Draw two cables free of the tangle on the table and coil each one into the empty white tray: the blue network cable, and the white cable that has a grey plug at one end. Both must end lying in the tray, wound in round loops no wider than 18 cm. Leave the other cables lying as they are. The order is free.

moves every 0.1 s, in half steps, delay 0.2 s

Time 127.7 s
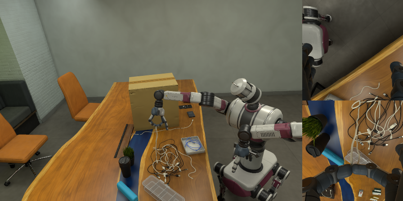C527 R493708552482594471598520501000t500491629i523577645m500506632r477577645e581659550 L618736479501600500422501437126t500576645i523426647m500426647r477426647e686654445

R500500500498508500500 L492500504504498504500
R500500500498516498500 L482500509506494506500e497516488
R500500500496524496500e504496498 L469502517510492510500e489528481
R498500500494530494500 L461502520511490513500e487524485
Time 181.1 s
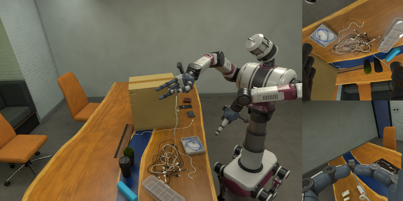C527 R521594450452505412416526548005t500487629i523586642m500510630r477587641e595597565 L590676495467591524442500419126t500576645i523426647m500426647r477426647e684606456

hold
hold
hold
hold
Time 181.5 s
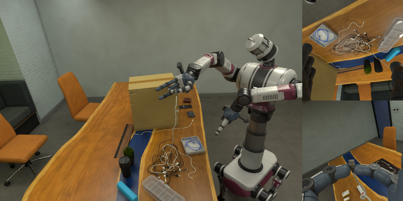C527 R521594450452505412416526548005t500487629i523586642m500510630r477587641e595597565 L590676495467591524442500419126t500576645i523426647m500426647r477426647e684606456

hold
hold
hold
hold
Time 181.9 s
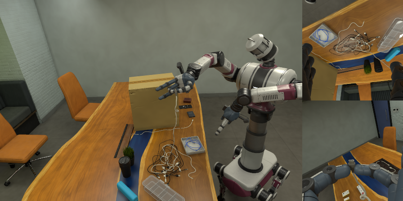C527 R521594450452505412416526548005t500487629i523586642m500510630r477587641e595597565 L590676495467591524442500419126t500576645i523426647m500426647r477426647e684606456

hold
hold
hold
hold
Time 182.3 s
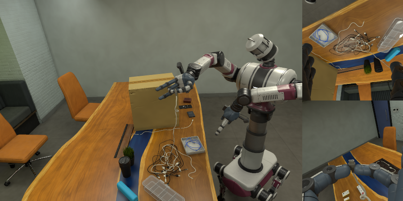C527 R521594450452505412416526548005t500487629i523586642m500510630r477587641e595597565 L590676495467591524442500419126t500576645i523426647m500426647r477426647e684606456

R495514514504502498500
R491530530506506494500
R484546549510510492500
R479556563514512491500
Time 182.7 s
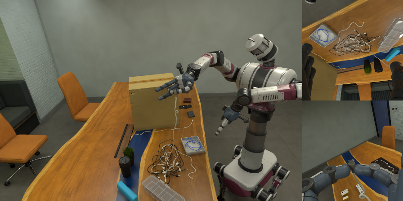C527 R520596452451507413417525549005t500487629i523586642m500510630r477587641e595596566 L591676495467591524442500419126t500576645i523426647m500426647r477426647e684606456

R479552573516514491500
R476542579514514493500
R474524587512516495500
R472510591512516495500
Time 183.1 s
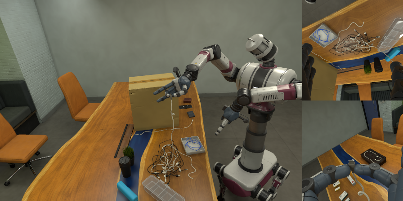C527 R516607466444518419423525559005t500487629i523586642m500510630r477587641e593589577 L590676495467591524442500419126t500576645i523426647m500426647r477426647e684606456

R472502595514516495500
R474498595514518497500
R474494595510518496500
R472490595508518498500
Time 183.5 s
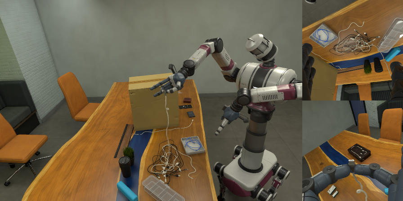C527 R510609486436527428432522569005t500487629i523586642m500510630r477587641e598580585 L590676495467591524442500419126t500576645i523426647m500426647r477426647e684606456

R474484595508516500500
R478478591506516502500
R482472587504516502500
R480470587504518502500e537478512
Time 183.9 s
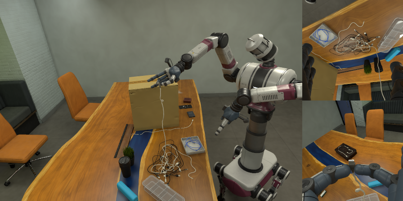C527 R504606506428531438441518578005t500487629i523586642m500510630r477587641e606572590 L590676495467591524442500419126t500576645i523426647m500426647r477426647e684606456

R480466585504518502500e542482500
R480462583504516502500e545486490
R482456581504516502500e543490482
R482452581504516502500
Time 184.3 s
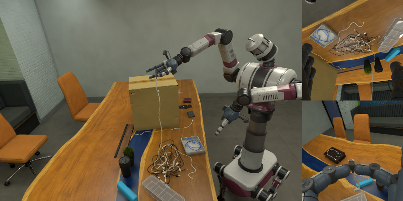C527 R500599525420531448451516585005t500487629i523586642m500510630r477587641e614568594 L590676495467591524442500419126t500576645i523426647m500426647r477426647e684606456

R480448581502516504500
R478446579502514508500
R478442575502512508500
R479436571500512508500
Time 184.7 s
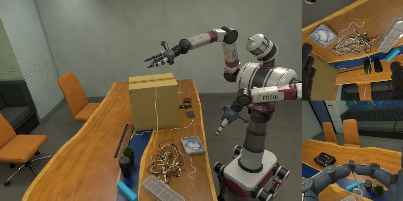C527 R496589543414530458460513591005t500487629i523586642m500510630r477587641e621566592 L591676495467591524442500419126t500576645i523426647m500426647r477426647e684606456

R481430565502512510500
R483426557502512510500
R486422545500510510500
R486418535499508512500
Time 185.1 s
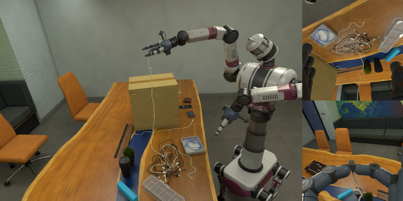C527 R492574558409524465467509594005t500487629i523586642m500510630r477587641e623565593 L590676495467591524442500419126t500576645i523426647m500426647r477426647e684606456

R491412528501506514500
R493410518499504516500
R496424510499502514500
R496446506500500510500
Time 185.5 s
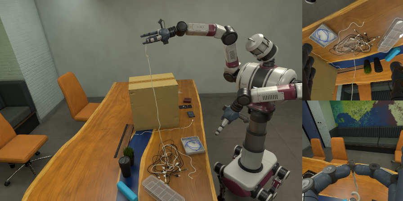C527 R489556566406516470471507595005t500487629i523586642m500510630r477587641e621566590 L590676495467591524442500419126t500576645i523426647m500426647r477426647e684606456

R498470504
hold
hold
hold
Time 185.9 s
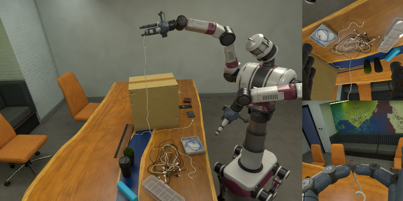C527 R489546567405511470471505595005t500487629i523586642m500510630r477587641e619567591 L590676495467591524442500419126t500576645i523426647m500426647r477426647e684606456

hold
hold
hold
hold
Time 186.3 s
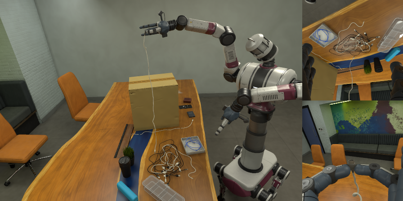C527 R489546567405511470471505595005t500487629i523586642m500510630r477587641e619567591 L590676495467591524442500419126t500576645i523426647m500426647r477426647e684606456

hold
hold
hold
hold
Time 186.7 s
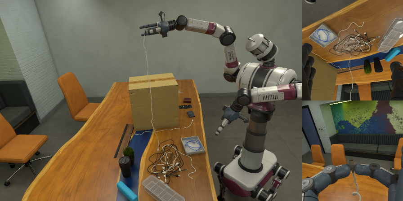C527 R489546567405511470471505595005t500487629i523586642m500510630r477587641e619567591 L590676495467591524442500419126t500576645i523426647m500426647r477426647e684606456

hold
hold
hold
hold
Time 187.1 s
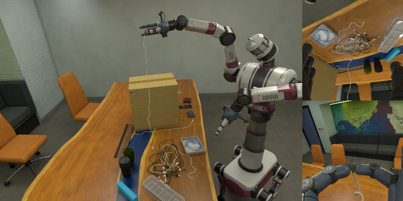C527 R489546567405511470471505595005t500487629i523586642m500510630r477587641e619567591 L590676495467591524442500419126t500576645i523426647m500426647r477426647e684606456

hold
hold
hold
hold
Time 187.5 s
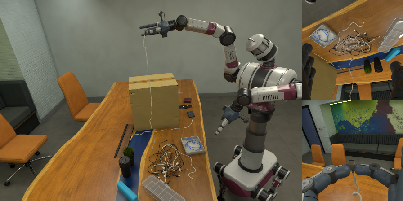C527 R489546567405511470471505595005t500487629i523586642m500510630r477587641e619567591 L590676495467591524442500419126t500576645i523426647m500426647r477426647e684606456

hold
hold
hold
hold
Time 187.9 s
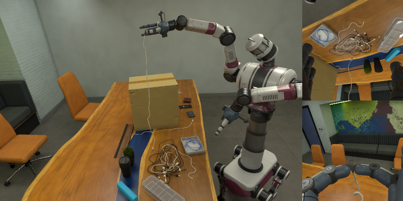C527 R489546567405511470471505595005t500487629i523586642m500510630r477587641e619567591 L590676495467591524442500419126t500576645i523426647m500426647r477426647e684606456

hold
hold
hold
hold
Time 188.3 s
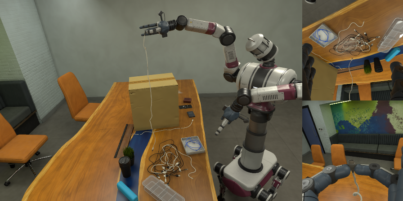C527 R489546567405511470471505595005t500487629i523586642m500510630r477587641e619567591 L590676495467591524442500419126t500576645i523426647m500426647r477426647e684606456

hold
hold
hold
hold
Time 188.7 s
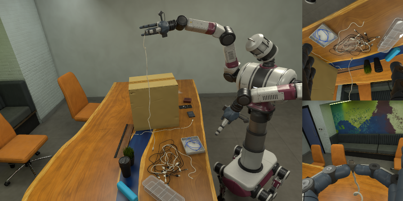C527 R489546567405511470471505595005t500487629i523586642m500510630r477587641e619567591 L590676495467591524442500419126t500576645i523426647m500426647r477426647e684606456

hold
hold
hold
hold
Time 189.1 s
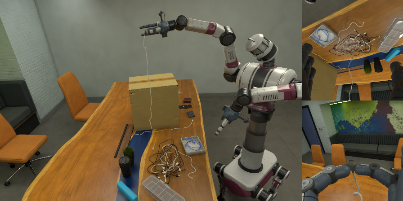C527 R489546567405511470471505595005t500487629i523586642m500510630r477587641e619567591 L590676495467591524442500419126t500576645i523426647m500426647r477426647e684606456

hold
hold
hold
hold
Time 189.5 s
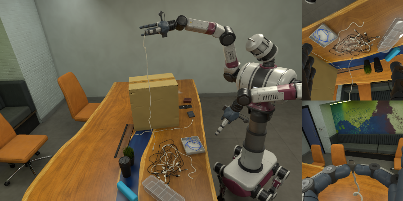C527 R489546567405511470471505595005t500487629i523586642m500510630r477587641e619567591 L590676495467591524442500419126t500576645i523426647m500426647r477426647e684606456

R470492503496502510500
R438484503493502520500
R408476504489502531500
R400464507480504537500
